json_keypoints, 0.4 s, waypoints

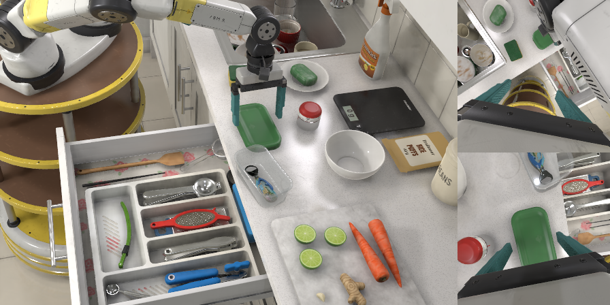R 718 25 186, 13 -12 -98, -67 -74 0, 110. L 510 56 423, 0 0 -100, 0 -100 0, 110. Camera 1179 -1044 1254, -31 62 -72, 86 51 6
{"right": {"points": [702.1, 39.5, 304.2, 761.0, 73.7, 186.0, 674.2, -22.9, 186.1]}, "left": {"points": [510.1, 55.7, 543.1, 509.9, -9.3, 423.1, 509.8, 120.7, 423.1]}}

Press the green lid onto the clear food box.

{"right": {"points": [702.6, 38.6, 277.2, 761.4, 72.9, 159.0, 674.5, -23.8, 159.1]}, "left": {"points": [510.3, 55.3, 542.9, 510.2, -9.6, 422.9, 510.1, 120.4, 423.0]}}
